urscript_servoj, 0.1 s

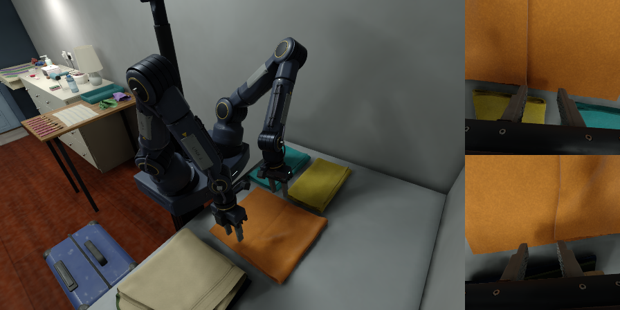R joints -24 31 -21 130 -41 17 -44, 373 -175 914, 17 -1 -99, 99 -3 17, 40. L joints -3 43 25 122 -72 44 -6, 387 80 913, 17 5 -98, -99 3 -17, 42. Torso joints 573. Base. Camera 743 -542 1600, -56 59 -58, 76 64 -8
servoj([-0.4228, 0.5475, -0.3621, 2.2717, -0.7163, 0.2883, -0.7603]) # right
rq_move(162) # right
servoj([-0.0462, 0.7469, 0.4423, 2.1324, -1.2596, 0.7703, -0.1112]) # left
rq_move(158) # left
set_torso([0.573])
set_base([0.000, 0.000, 0.0000])

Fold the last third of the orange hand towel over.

servoj([-0.4302, 0.4744, -0.3420, 2.3141, -0.6628, 0.3474, -0.8062]) # right
rq_move(148) # right
servoj([-0.0110, 0.6840, 0.4910, 2.1869, -1.1789, 0.7625, -0.1659]) # left
rq_move(146) # left
set_torso([0.574])
set_base([0.000, 0.000, -0.0001])
